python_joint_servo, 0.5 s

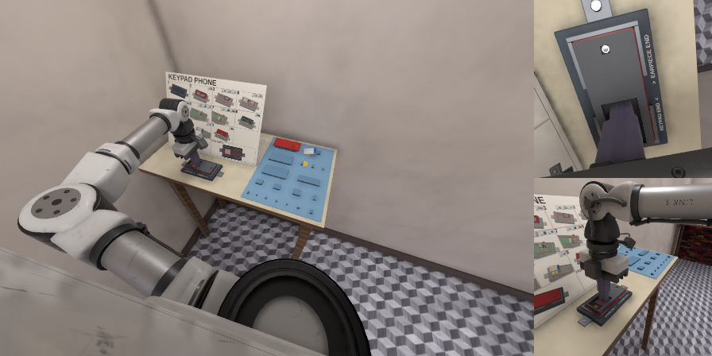R joints -87 97 94 83 82 87 99, 650 419 29, 0 0 -100, -100 8 0, 0. Torso joints 566. Camera 244 20 531, 62 17 -77, 27 -96 0
arm.servo_j([-1.518, 1.700, 1.645, 1.448, 1.437, 1.512, 1.730])
arm.gripper.move(0.000)
torso.move(0.566)

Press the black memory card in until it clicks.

arm.servo_j([-1.518, 1.725, 1.624, 1.460, 1.415, 1.534, 1.715])
